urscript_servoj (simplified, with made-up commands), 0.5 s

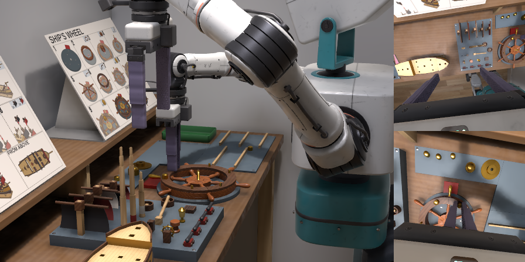R joints 95 32 -85 96 -85 98 -115, 469 -127 42, 0 0 -100, -1 -100 0, 14. L joints 155 46 -121 90 132 -110 39, 380 290 290, 0 0 -100, 0 -100 0, 128. Torso joints 213. Base. Camera 1 1392 584, 25 -93 -27, -97 -26 -1
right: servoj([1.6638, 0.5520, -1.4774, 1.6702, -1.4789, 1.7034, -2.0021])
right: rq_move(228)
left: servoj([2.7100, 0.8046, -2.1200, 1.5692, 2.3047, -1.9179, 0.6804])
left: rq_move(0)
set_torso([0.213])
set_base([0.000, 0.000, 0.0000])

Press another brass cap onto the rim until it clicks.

right: servoj([1.6593, 0.5524, -1.4795, 1.6717, -1.4831, 1.6994, -2.0018])
right: rq_move(198)
left: servoj([2.7099, 0.8055, -2.1202, 1.5703, 2.3044, -1.9174, 0.6807])
set_base([0.000, 0.000, 0.0002])
